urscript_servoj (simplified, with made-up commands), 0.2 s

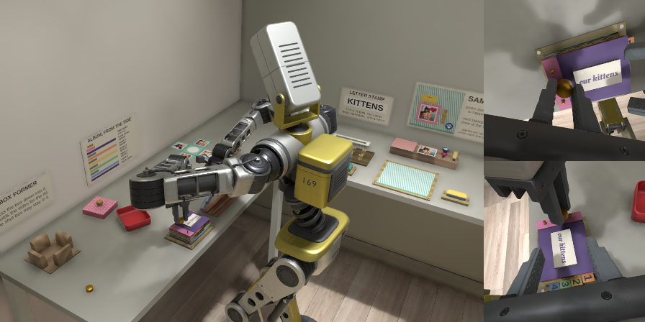R joints 78 16 -103 108 -108 24 2, 314 164 94, -6 81 -58, 100 8 0, 55. L joints 108 67 -123 134 -96 73 42, 309 245 83, 0 -1 -100, -41 -91 1, 21. Torso joints 394. Base. Camera -529 1112 1007, 49 -71 -50, -81 -58 3
right: servoj([1.3549, 0.2797, -1.8019, 1.8879, -1.8909, 0.4194, 0.0320])
right: rq_move(128)
left: servoj([1.8847, 1.1630, -2.1554, 2.3364, -1.6829, 1.2693, 0.7286])
left: rq_move(207)
set_torso([0.394])
set_base([0.000, 0.000, 0.0000])

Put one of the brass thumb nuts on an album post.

right: servoj([1.3248, 0.2630, -1.7903, 1.8895, -1.9602, 0.4298, 0.0774])
left: servoj([1.8777, 1.1942, -2.1652, 2.3419, -1.7050, 1.2673, 0.7381])
left: rq_move(211)
set_base([0.000, 0.000, -0.0003])
